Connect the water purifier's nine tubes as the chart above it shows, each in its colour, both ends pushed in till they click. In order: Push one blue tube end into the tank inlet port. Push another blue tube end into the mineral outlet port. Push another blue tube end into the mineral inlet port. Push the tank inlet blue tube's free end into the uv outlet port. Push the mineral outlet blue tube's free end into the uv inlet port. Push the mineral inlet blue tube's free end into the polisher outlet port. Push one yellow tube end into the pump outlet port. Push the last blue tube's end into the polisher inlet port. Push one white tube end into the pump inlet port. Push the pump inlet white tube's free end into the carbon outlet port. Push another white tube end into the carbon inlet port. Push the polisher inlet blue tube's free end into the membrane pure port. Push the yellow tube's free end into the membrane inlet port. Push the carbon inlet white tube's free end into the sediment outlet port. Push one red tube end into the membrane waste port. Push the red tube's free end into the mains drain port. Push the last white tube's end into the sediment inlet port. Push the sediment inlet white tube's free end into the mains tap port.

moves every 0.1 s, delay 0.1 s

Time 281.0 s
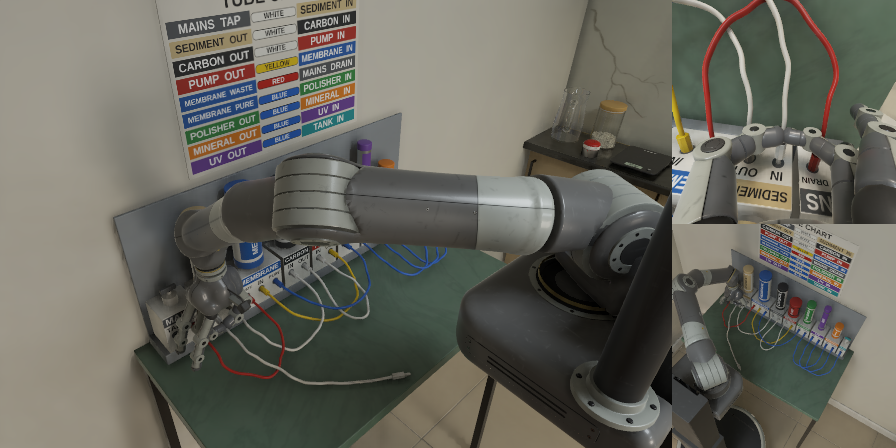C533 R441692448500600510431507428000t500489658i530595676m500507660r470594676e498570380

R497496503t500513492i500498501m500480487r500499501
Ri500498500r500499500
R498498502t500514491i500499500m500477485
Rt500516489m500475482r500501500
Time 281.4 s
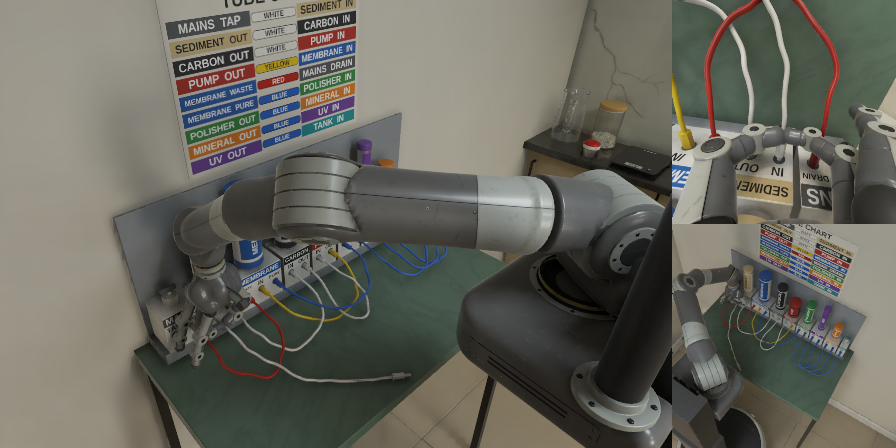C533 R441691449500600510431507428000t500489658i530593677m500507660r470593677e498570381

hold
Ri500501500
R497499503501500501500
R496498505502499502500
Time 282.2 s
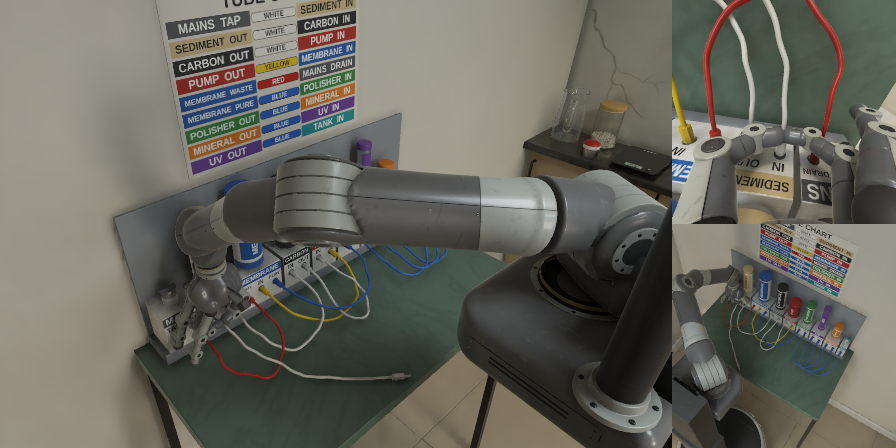C533 R440691450497599513432507427000t500489658i530594677m500507660r470595677e498570379

R491497510
hold
R494497505
R496498503
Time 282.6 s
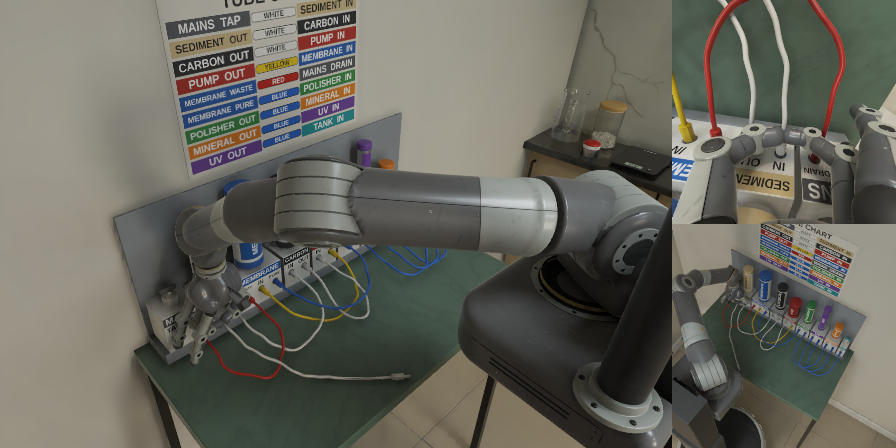C533 R439691451496599514432507427000t500489658i530594677m500509661r470595677e498570380

R500501498
R501500497m500473480
R500500498
Rt500516489m500475482r500499500
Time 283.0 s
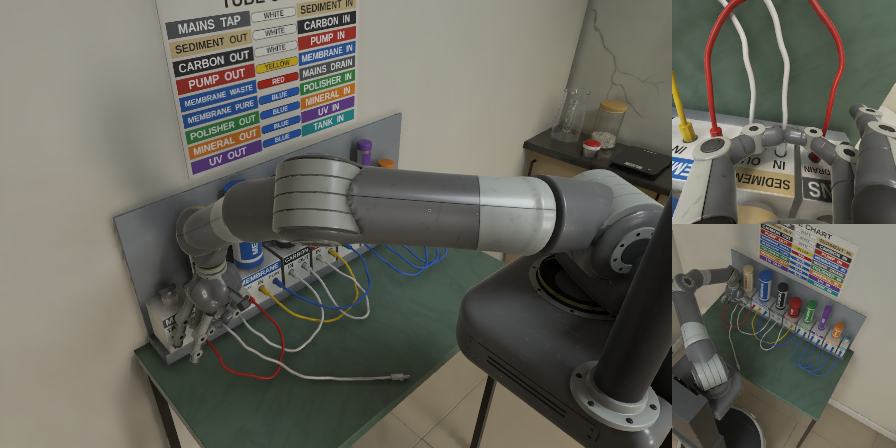C533 R439691451496599514432507427000t500488659i530594677m500509661r470595677e498569379

Rt500515490m500476483
R500499498
Rr500501499
R501500500t500510493i500508496m500483488r500509496
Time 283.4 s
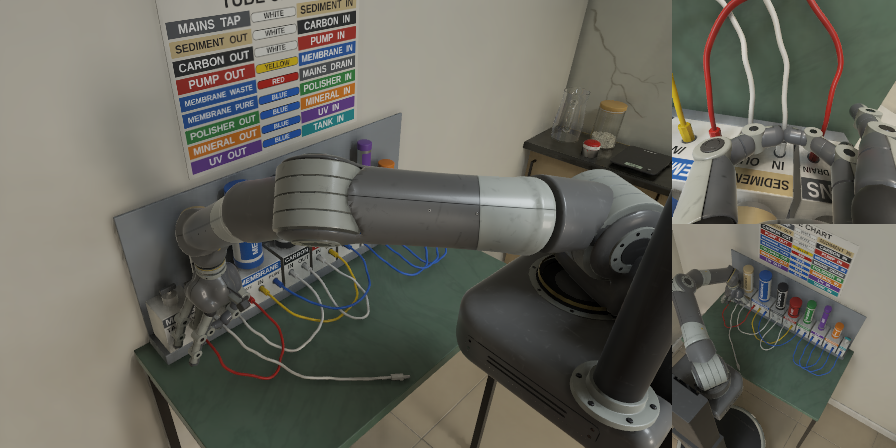C533 R439691450496599514432507427000t500488659i530594677m500508661r470594677e498569379

Rt500500497i500517491m500497495r500517491
Rt500494498i500528482m500507498r500526484
R501499499t500494499m500508499r500522485
R502497498t500494500i500512490m500509500
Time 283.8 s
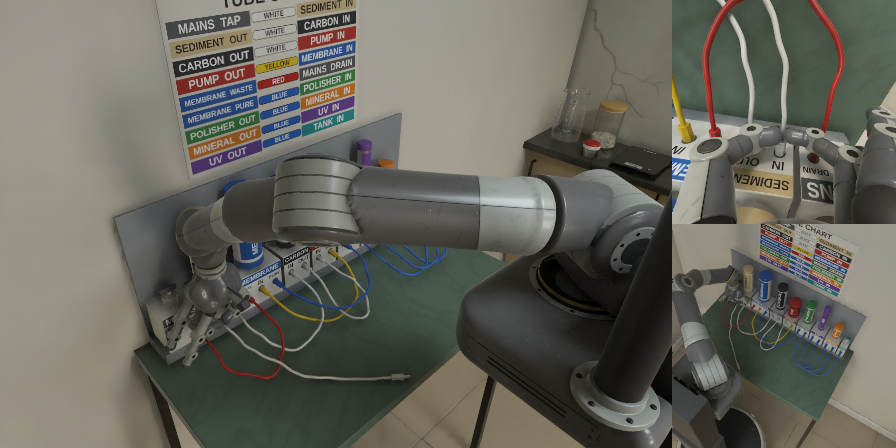C533 R439691450496599513432507427003t500485657i530616664m500512659r470615665e498569379

R504494496t500497500i500505495m500504500r500506495
R510487491500501500500t500499500m500501500
R517479485500505500500r500502498
R529478483499515500500
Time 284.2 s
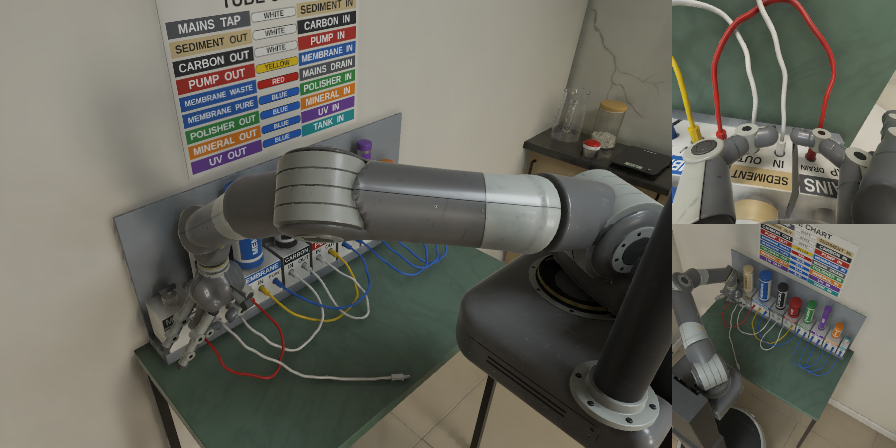C533 R444685446496599514430507429013t500481658i530624657m500518660r470624658e500563373

R540484483498524499500
R542492488498529499500
R539498492498531499500
R538501493498531499500
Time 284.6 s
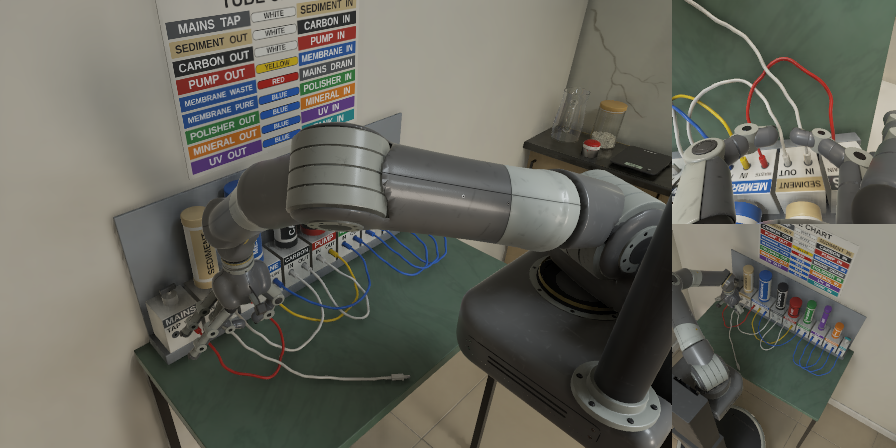C533 R459681440500599512409505458013t500481658i530624657m500517660r470625657e504555366

R538501494498531500500
R539501494498531500500
R539501494498530500500e505492495
R538502493498530500500e504494496
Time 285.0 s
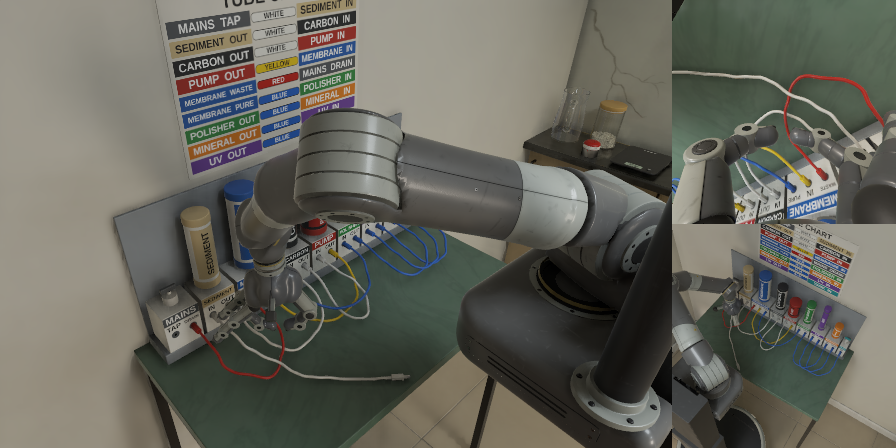C533 R478681437504600507401503511013t500481658i530624657m500517660r470625657e507550362

R538502492498530501500
R539503493498530501500
R539505494499531501500
R538505494499531501500
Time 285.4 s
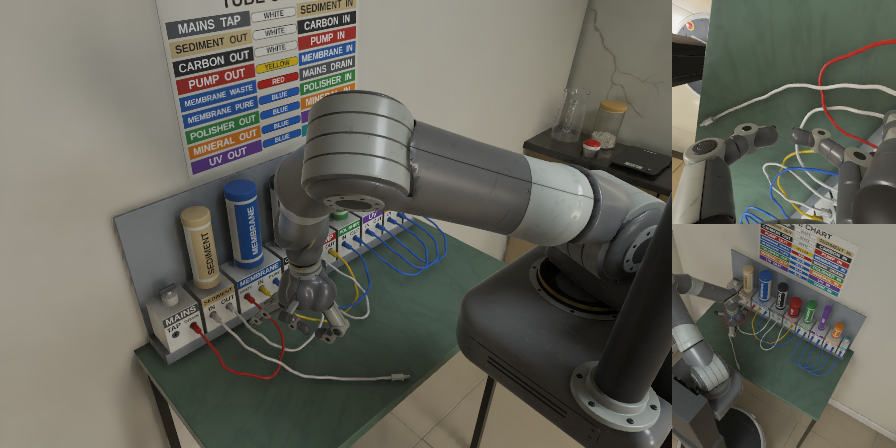C533 R493682434504600503413502550013t500481658i530624657m500517660r470625657e509546362

R539506493499530501500
R539506493499530501500e501493507
R539507493499530502500e500495508
R538507493500530502500e500494511
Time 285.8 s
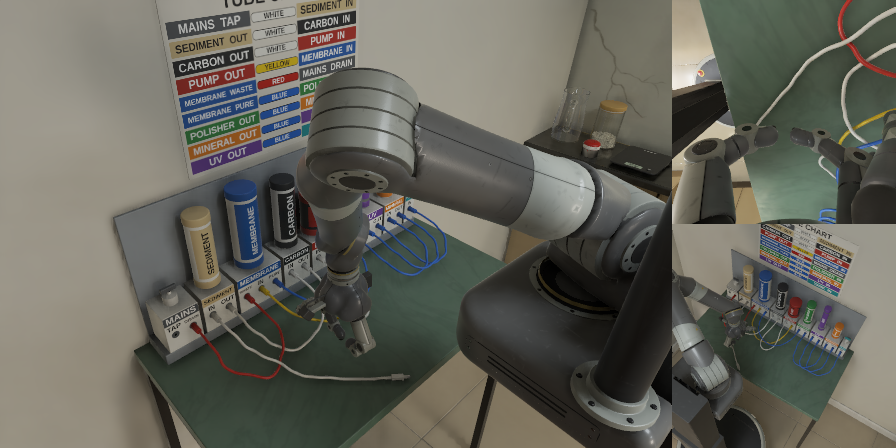C533 R510685431503600501446501584013t500481658i530624657m500517660r470625657e510542365

R537506493500529501500e500495513
R532505494500524501500e499497512
R524504496500519501500e498499510
R515503497500512501500
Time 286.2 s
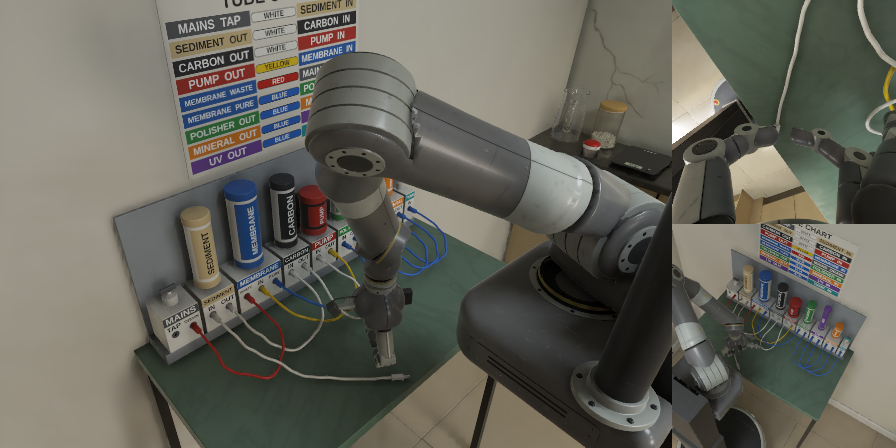C533 R526688428500600500487500599013t500481658i530624657m500517660r470625657e509540371

R510502499500507500500
R505501499
R501500499500501500500
R500500500
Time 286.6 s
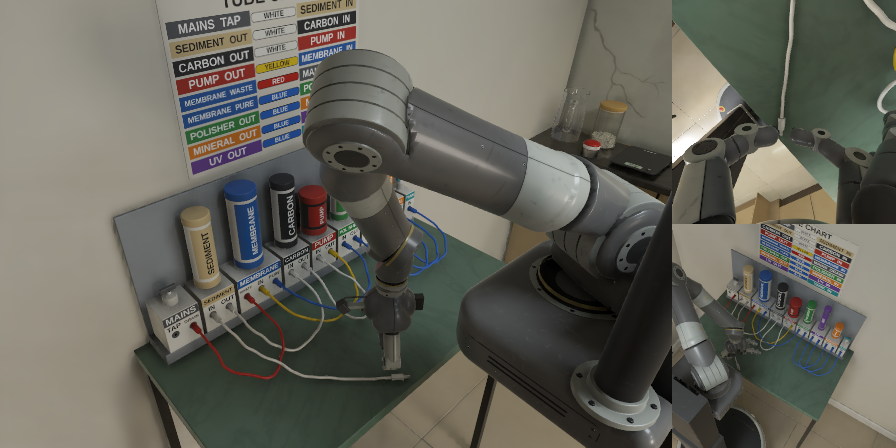C533 R529689428500600500494500600013t500481658i530624657m500517660r470625657e509540372

hold
hold
hold
R500512500501500500500
R500525499503501500500e488527491
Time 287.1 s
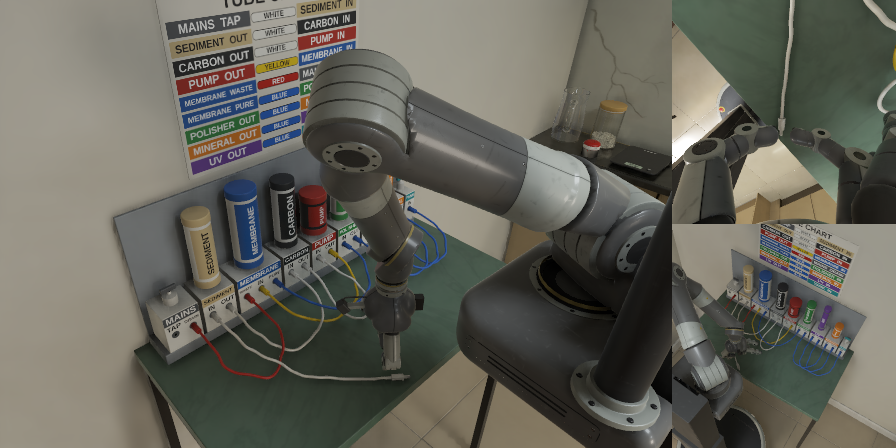C533 R528689428500600501494499600013t500481658i530625657m500517660r470625657e509540372

R499533499505502500500e487535491
R499536499505501500500e487531500
R500529499
R501519500501501501500
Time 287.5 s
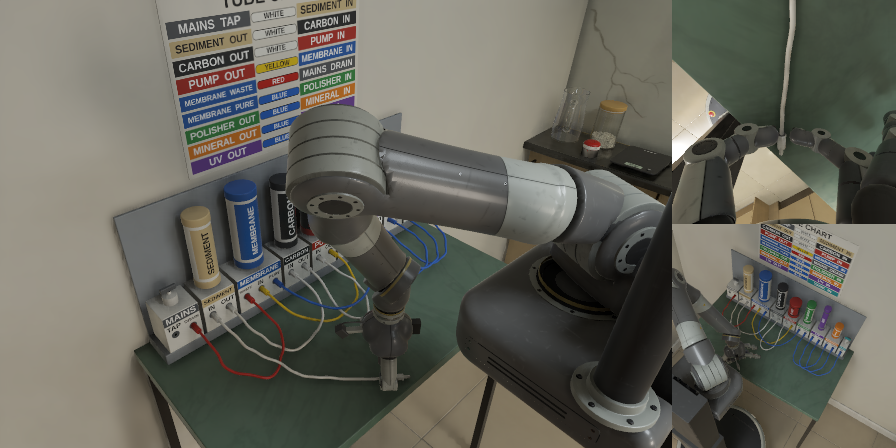C533 R528704427500600506496494600013t500481658i530624657m500517660r470625657e503553371

R500511499
R500506499500500500500
R502502500t500502499i500499502m500497499r500498501
R504501501t500505498i500496504m500492496r500494505
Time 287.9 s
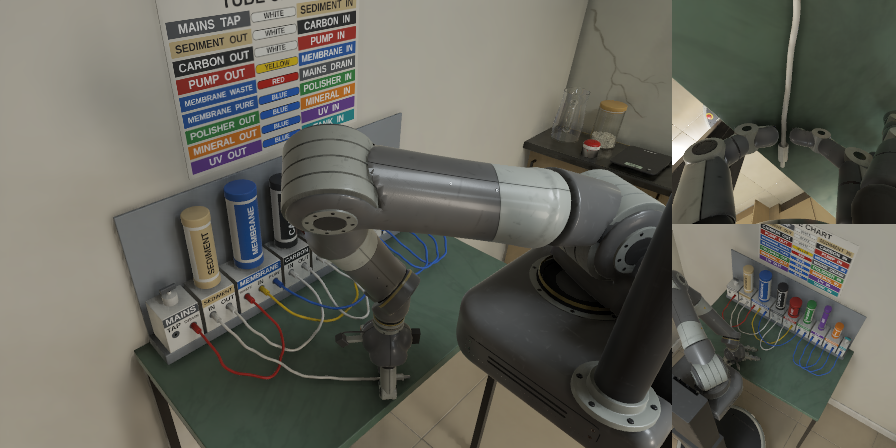C533 R528708427500600507496493600013t500481657i530625657m500517660r470625657e501559372

R505501501t500510495i500493506m500485492r500493506
R505500501t500514492i500493506m500479487r500492506
Rt500513493i500492506m500482489r500492506
R502499500t500513493i500492506m500482490r500492506
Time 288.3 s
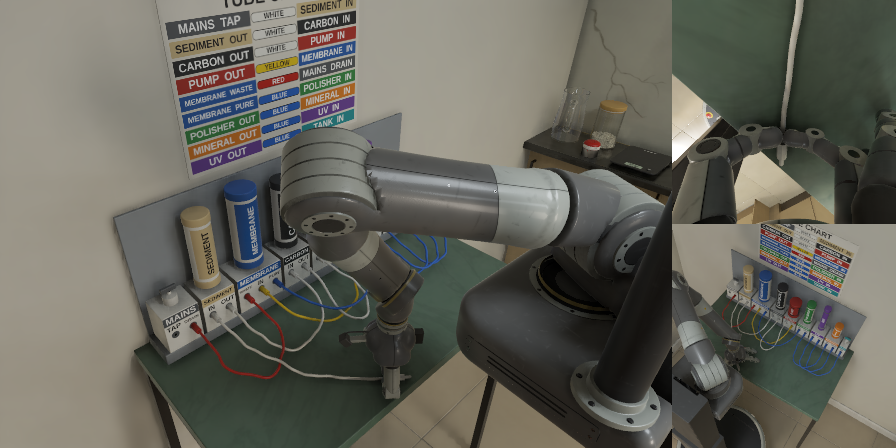C533 R530709427500600507496493600000t500486655i530618663m500509656r470616664e501560372

Rt500514493i500492506m500481490r500492505
R500498500t500514492i500492505m500480488r500492505
R500495500t500515491i500492505m500479487r500492505e502497497
R500490500t500516491i500492505r500492505e504492496
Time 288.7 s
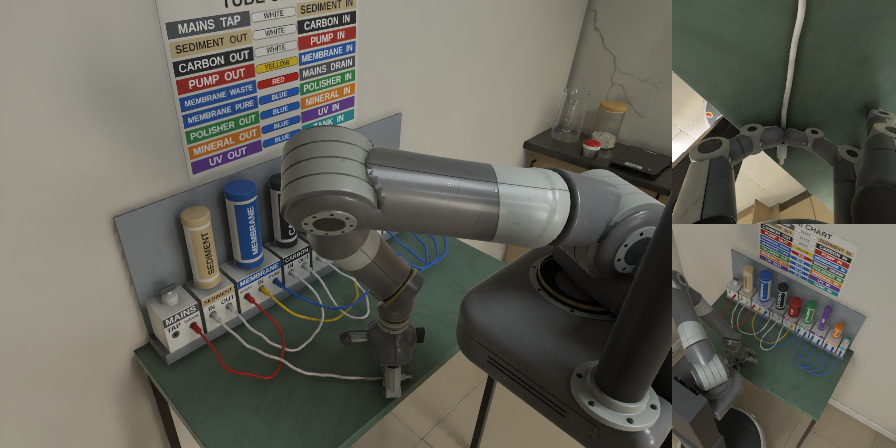C533 R531707427500600507496493600000t500487657i530607670m500509658r470606671e501559371

R498480500i500492504m500478486r500492504e508479499
R495471500t500516490r500493503e512465500
R494471500t500516489i500496502m500477485r500495502e514464502
R494477499i500495502r500496502e514467509
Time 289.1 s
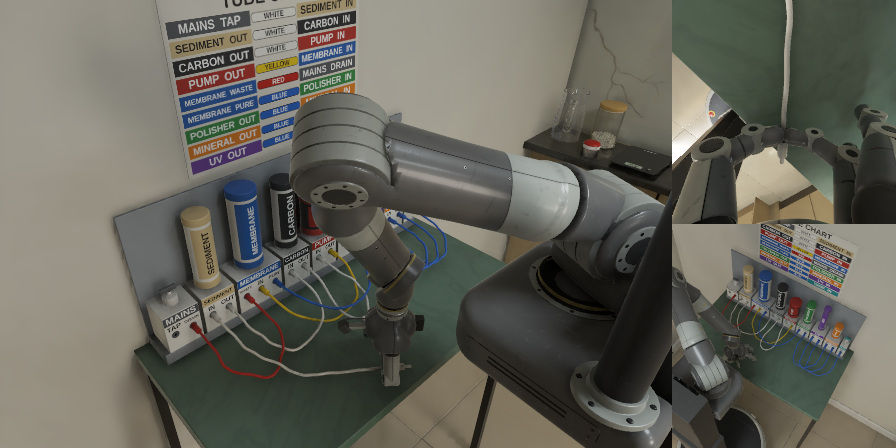C533 R529698427500600507496493600000t500488658i530599674m500509659r470597675e505550371

R496488500e509479509
R498496501t500517489e503493504
Re500499501
hold
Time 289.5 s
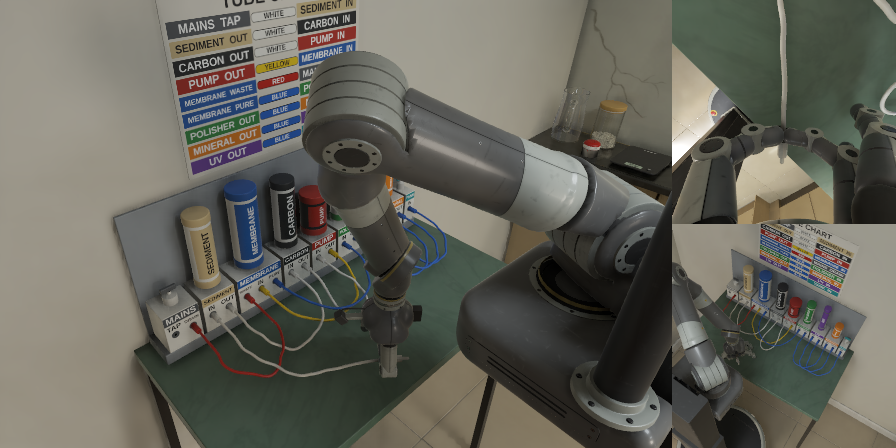C533 R528693427500600507496493600000t500488659i530595676m500509659r470594677e508541373

Rm500476484
R500499500500499500500
R497492502499492500500
R493482504498484500500t500517488
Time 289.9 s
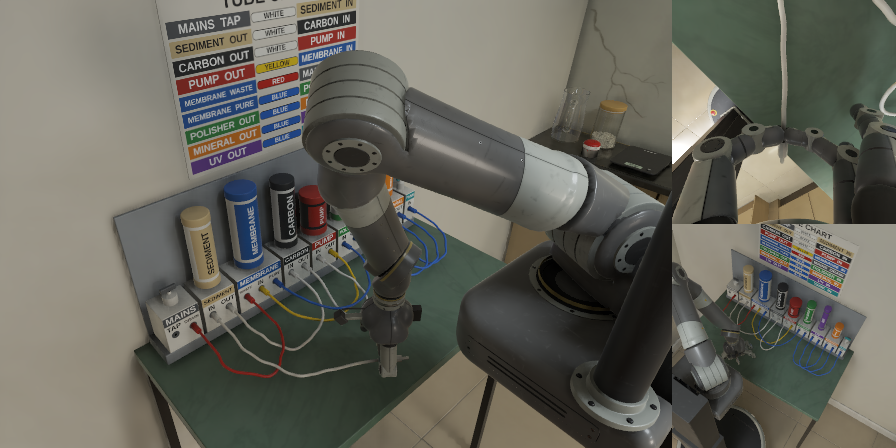C533 R528693427500600507494493600000t500488659i530595676m500509659r470594677e509541373

R490474507497477500500e512479497
R490469508497471499500m500475483
R490468508498468499500
R489468508499468499500e517480492
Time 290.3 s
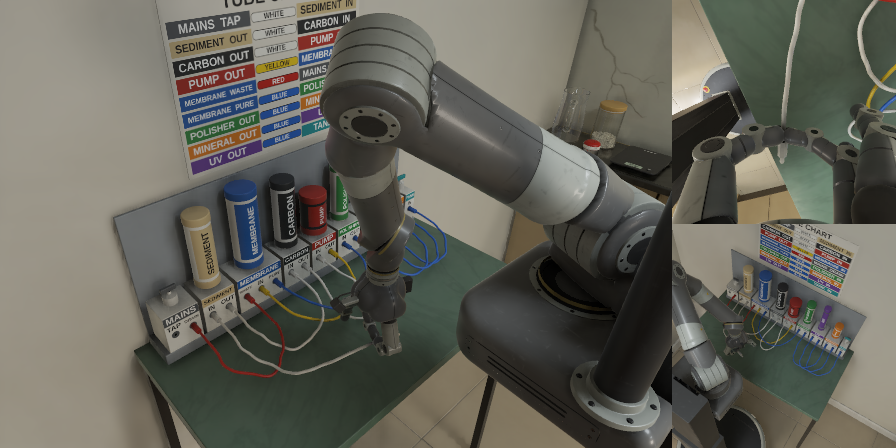C533 R523681430499600503457497590000t500488659i530595676m500509659r470594677e514532373

R488469507499468499500e516483489
R486469505499468499500e516484490
R481468503499468499500e516485488
R475468501500468498500e516487487
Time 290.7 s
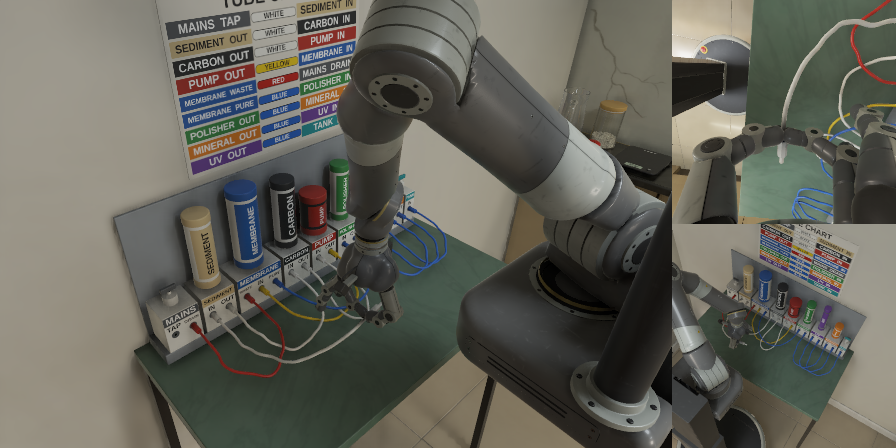C533 R516665433499600500416499554000t500488659i530595676m500509660r470594677e523521368

R464469496500469499500e515490485
R453470490500470499500e513494485
R448473487500472499500e509498487
R444476486500472500500
